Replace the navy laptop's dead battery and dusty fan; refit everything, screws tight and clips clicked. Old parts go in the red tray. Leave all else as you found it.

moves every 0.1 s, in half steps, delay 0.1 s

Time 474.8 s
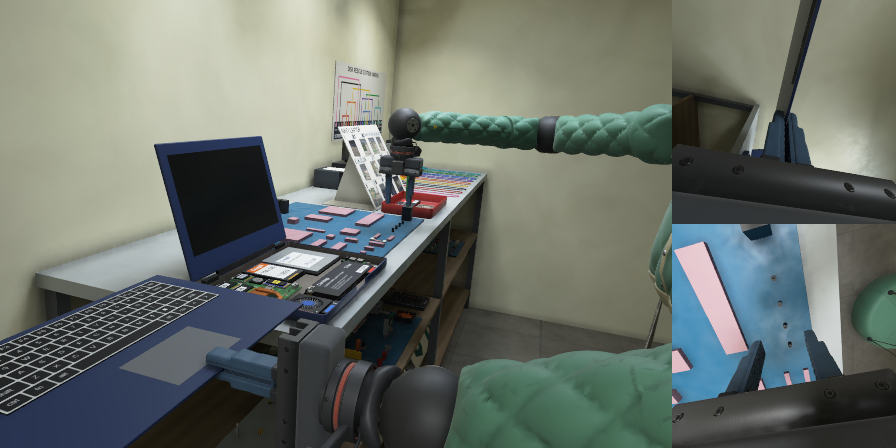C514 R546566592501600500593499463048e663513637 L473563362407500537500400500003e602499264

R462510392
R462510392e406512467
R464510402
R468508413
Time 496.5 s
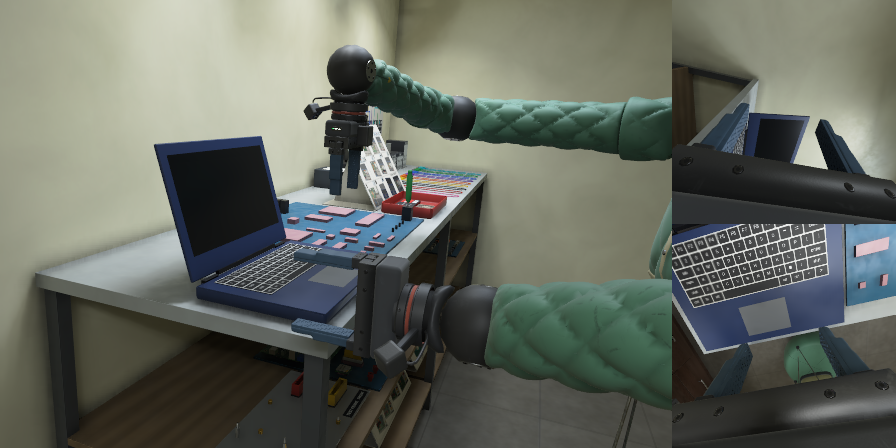C514 R506539485500600500537500593080e581504585 L491554392407501537499400500080e593504268

done
